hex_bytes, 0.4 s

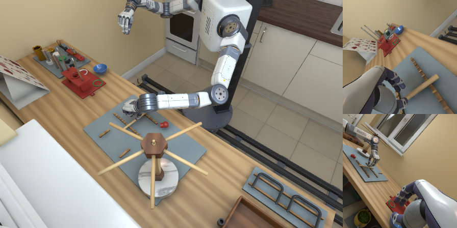R -274 641 1159, -17 87 -47, -20 -50 -84, 20, tips 15 29 124, 24 64 126, 6 64 125, -10 40 66, -21 39 60. L -184 785 611, -14 99 -2, 72 9 -68, 19, tips 15 -30 124, 24 -64 126, 7 -64 125, -10 -40 66, -21 -39 59. Base. Camera 850, 0 78 62, 100 0 0

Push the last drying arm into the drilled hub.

800800800800800800CA08008008008008008008008008008008008008008008007FD80D864800800800CD7800800800800800800800800800800800800800800800800800800
